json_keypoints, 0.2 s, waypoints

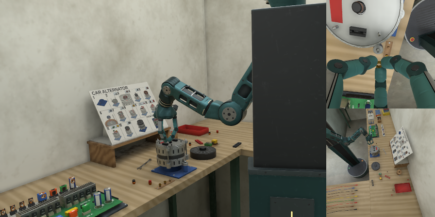R 223 460 177, -1 -1 -100, -73 -69 1, 5, tips 0 -14 151, 8 5 152, -8 5 151. Base. Camera -1073 107 552, 95 26 -18, 26 -96 -6
{"arm": {"points": [223.3, 461.1, 297.4, 231.8, 469.0, 177.3, 213.3, 451.5, 177.5], "thumb": [0.0, -14.5, 150.9], "index": [8.2, 4.7, 152.0], "middle": [-7.9, 4.6, 151.4]}, "base": [0.0, 0.0, 0.000]}

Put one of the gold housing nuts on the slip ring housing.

{"arm": {"points": [232.2, 462.3, 295.3, 237.5, 470.4, 175.3, 225.6, 454.4, 175.3], "thumb": [0.0, -9.9, 149.0], "index": [-2.6, -0.1, 145.9], "middle": [1.8, -0.3, 145.6]}}
